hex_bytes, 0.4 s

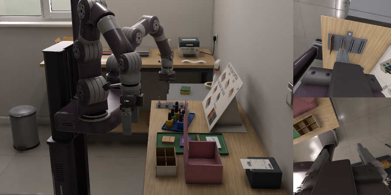R -57 530 1174, 0 100 0, -21 0 -98, 94. L 118 728 2106, 0 100 0, 100 0 -7, 1. Base. Camera 821, 0 34 94, 100 1 0

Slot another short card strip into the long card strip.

7FD8078018008008000003B47B96E9809806A15FFF800800800
